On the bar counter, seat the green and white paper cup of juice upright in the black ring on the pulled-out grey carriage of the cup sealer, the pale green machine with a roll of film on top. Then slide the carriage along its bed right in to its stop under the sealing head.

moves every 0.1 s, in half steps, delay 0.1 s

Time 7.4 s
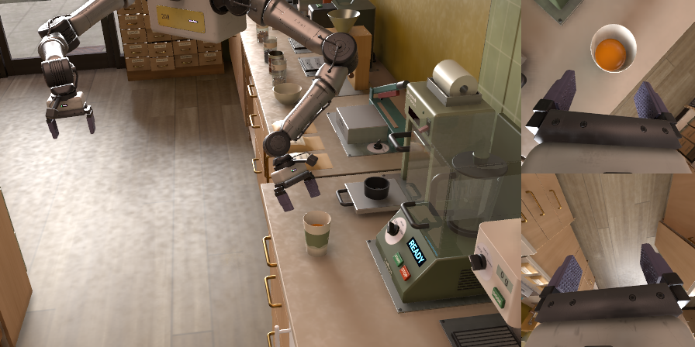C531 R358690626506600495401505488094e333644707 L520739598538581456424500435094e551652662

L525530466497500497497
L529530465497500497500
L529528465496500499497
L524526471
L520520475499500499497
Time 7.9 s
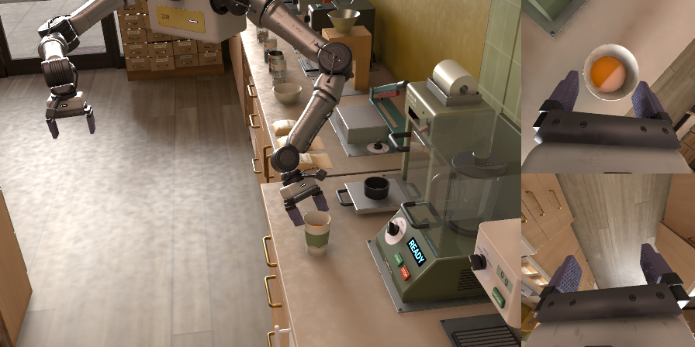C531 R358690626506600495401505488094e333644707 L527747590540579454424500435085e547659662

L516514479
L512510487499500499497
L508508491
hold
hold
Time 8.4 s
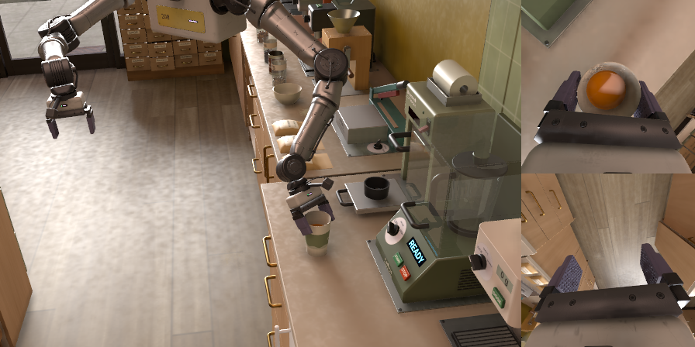C531 R358690626506600495401505488094e333644707 L530750585540579453424500435079e544663661

hold
L500500500500500500497
L500500500500500500496
hold
L500500500500500500497
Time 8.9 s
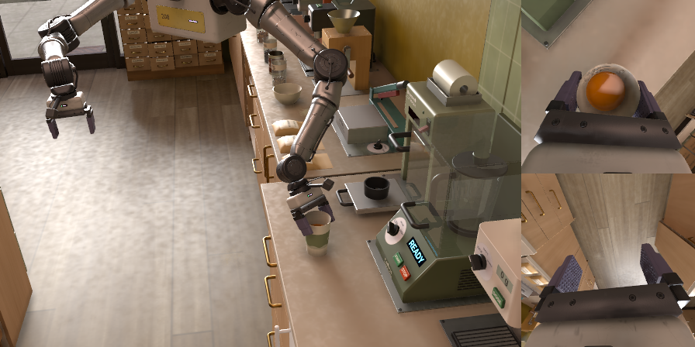C531 R358690626506600495401505488094e333644707 L530751585540578453424500435076e544663661

hold
hold
L500496500500500500497
L500488500
L501476501
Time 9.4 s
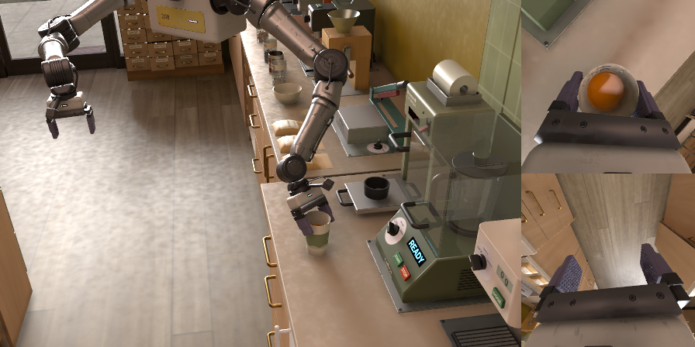C531 R358690626506600495401505488094e333644707 L530750585540579453424500435073e544663661

L506462503500498500500
L509452508500494500500
L515444513500492500500
L519444520500490500500
L522448526500490500500
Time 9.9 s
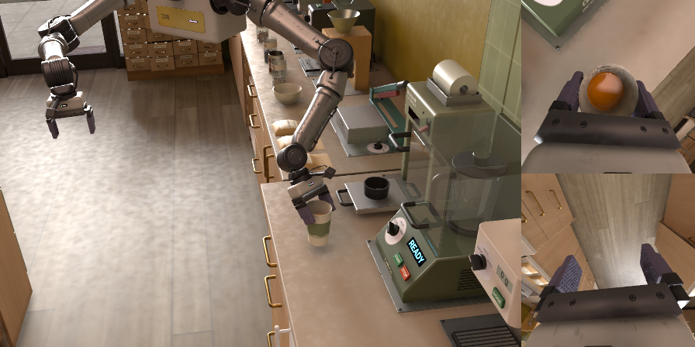C531 R357690626506600495401505488094e333644707 L532741587542579454426500433072e549654661

L521456524500490500500
L519466520500492500500
L513478515500494500500
L509490508
hold
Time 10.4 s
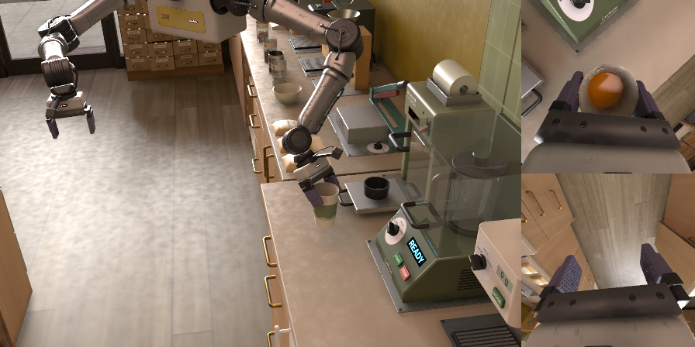C531 R358690626506600495401505488094e333644707 L537731592545579458431500427072e554641661

L500500500
hold
L506498508500498500500
L520498523500494500500
L537498542500488500500
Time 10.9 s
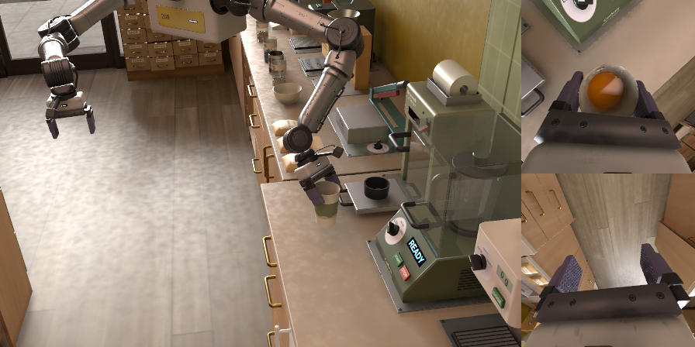C531 R358690626506600495401505488094e333644707 L537730593545579458432500427072e554640661

L552498558500484500500
L560498571500482500500
L566498576500480500500
L569498579501478499500
L570496580501478499500
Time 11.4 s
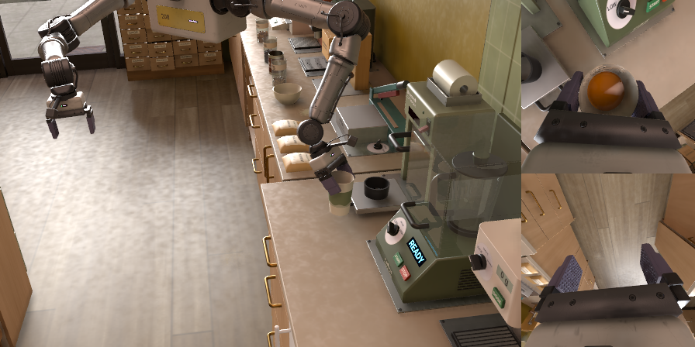C531 R358690626506600495401505488094e333644707 L551730608550579464443499418072e556626660

L568496580500478500500
L568498580500478500500
L565500578500480500500
L562500575500482500500
L557500568501484499500
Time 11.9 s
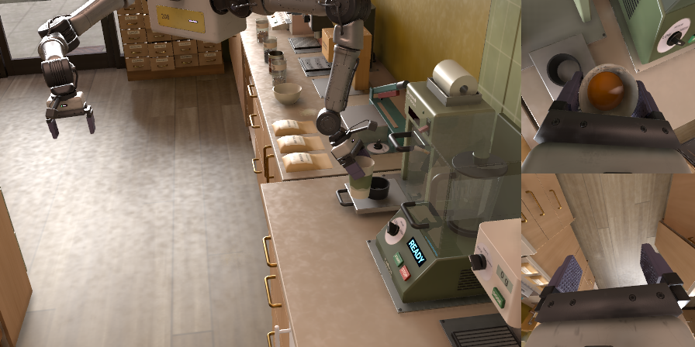C531 R358690626506600495401505488094e333644707 L569730629556579475460500408072e555615659

L551500560501484499500
L543502550500488500500
L537502542500492500500
L527504533
L518508522500498500500
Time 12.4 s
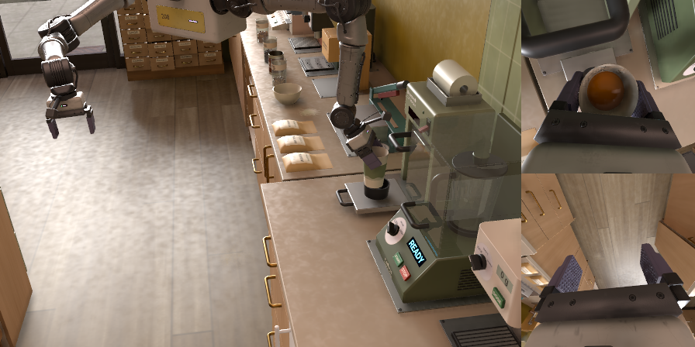C531 R358690626506600495401505488094e333644707 L580730643559579481470500405072e555613659

L510516512500498500500
L506524505
L502530504
L499534501
L500534500
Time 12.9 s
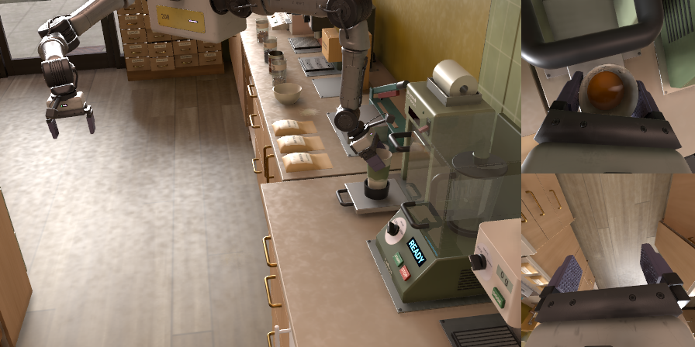C531 R358690626506600495401505488094e333644707 L584735647559579483472500404072e556618660

L499530499
L499522499
L500514500
L501508499500500500522
hold
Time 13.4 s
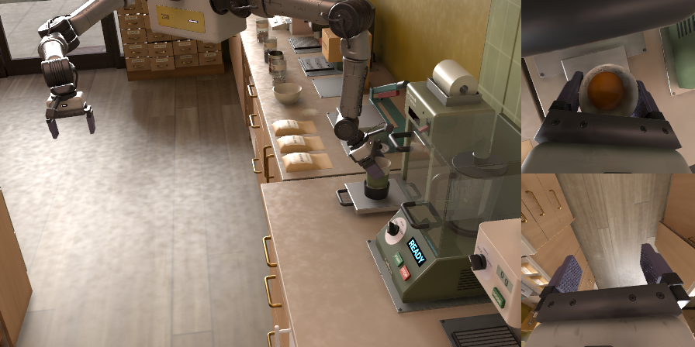C531 R358690626506600495401505488094e333644707 L584743647559579483472500404072e558625662

hold
R500500500 L499502501
hold
hold
hold
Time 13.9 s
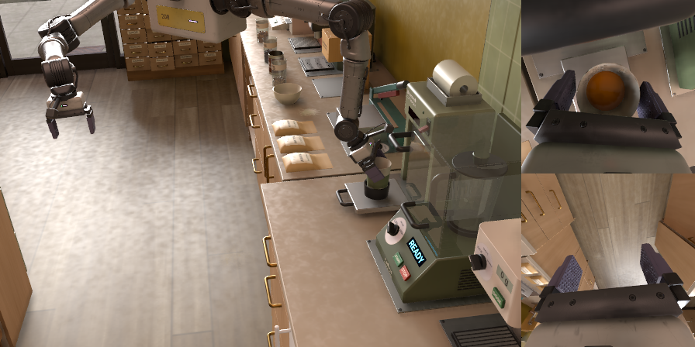C531 R358690626506600495401505488094e333644707 L584743647559579483472500404094e558625662

hold
L485498505
L468498509
L448500512
L437502516500500500460
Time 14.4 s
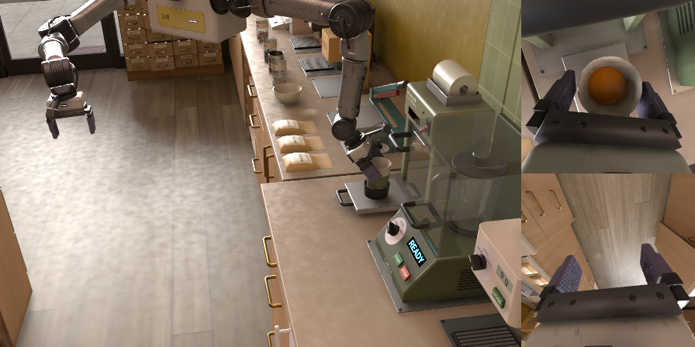C531 R358690626506600495401505488094e333644707 L582743648559579483472500404094e558625662

L424510515501500501460
L416518510500498503460
L409528499502498504500
L409536490500496506460
L410544480502496507460
